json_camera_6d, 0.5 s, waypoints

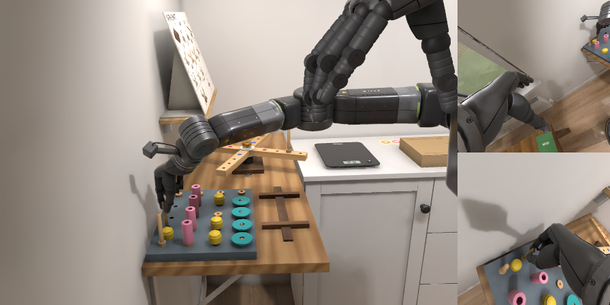R -155 129 938, -9 96 25, -58 -26 78, 0, tips 15 36 125, 16 58 126, 6 43 74, -10 40 66, -21 39 60. L 140 -46 350, 5 94 34, 100 -2 -10, 96, tips 15 12 123, 21 -106 124, 4 -106 125, -13 -107 122, -28 -104 102. Base. Camera 526, -5 -94 -34
{"right": {"position": [-0.155, 0.129, 0.938], "rotation": [-0.812, 0.069, -0.580, -0.577, -0.256, 0.776], "gripper": 0.000, "thumb": [0.015, 0.036, 0.125], "index": [0.016, 0.058, 0.126], "middle": [0.006, 0.043, 0.074], "ring": [-0.010, 0.040, 0.066], "little": [-0.021, 0.039, 0.060]}, "left": {"position": [0.140, -0.046, 0.350], "rotation": [0.083, -0.345, 0.935, 0.995, -0.020, -0.096], "gripper": 0.096, "thumb": [0.015, 0.012, 0.123], "index": [0.021, -0.106, 0.124], "middle": [0.004, -0.106, 0.125], "ring": [-0.013, -0.107, 0.122], "little": [-0.028, -0.104, 0.102]}, "base": [0.000, 0.000, 0.000]}

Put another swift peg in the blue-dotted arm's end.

{"right": {"position": [-0.156, 0.107, 0.930], "rotation": [-0.812, 0.070, -0.580, -0.577, -0.255, 0.776], "gripper": 0.000, "thumb": [0.016, 0.046, 0.121], "index": [0.018, 0.047, 0.122], "middle": [0.006, 0.043, 0.069], "ring": [-0.010, 0.040, 0.061], "little": [-0.020, 0.039, 0.056]}, "left": {"position": [0.139, -0.046, 0.350], "rotation": [0.083, -0.345, 0.935, 0.995, -0.021, -0.096], "gripper": 0.096, "thumb": [0.015, 0.012, 0.123], "index": [0.021, -0.106, 0.124], "middle": [0.004, -0.106, 0.125], "ring": [-0.013, -0.107, 0.122], "little": [-0.028, -0.104, 0.102]}, "base": [0.000, 0.000, 0.000]}
